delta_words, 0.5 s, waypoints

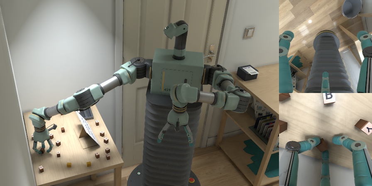R -495 1336 1376, 0 100 0, 28 0 -96, 32, tips 0 -23 147, 23 13 146, -20 12 147. L 203 1003 1143, 0 100 0, -93 0 -37, 142, tips 0 82 147, 71 -41 147, -71 -41 147. Base. Camera 1361, 2 56 83, 100 -4 0

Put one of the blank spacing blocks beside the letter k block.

R right 0 close 19t500506499i501501500m508496498 L right 0 B500500500
